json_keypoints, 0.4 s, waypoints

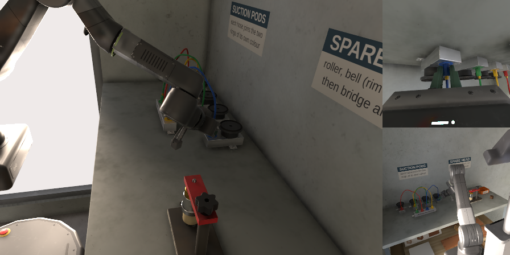R 767 -104 50, 61 47 -64, -61 80 0, 14. Base. Camera 497 -794 483, 24 83 -50, 97 -25 6
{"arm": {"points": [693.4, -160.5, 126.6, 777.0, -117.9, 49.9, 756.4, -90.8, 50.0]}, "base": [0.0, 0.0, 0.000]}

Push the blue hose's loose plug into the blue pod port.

{"arm": {"points": [693.0, -161.4, 130.6, 781.7, -125.5, 53.9, 750.8, -84.9, 54.1]}, "base": [0.1, 0.0, 0.000]}
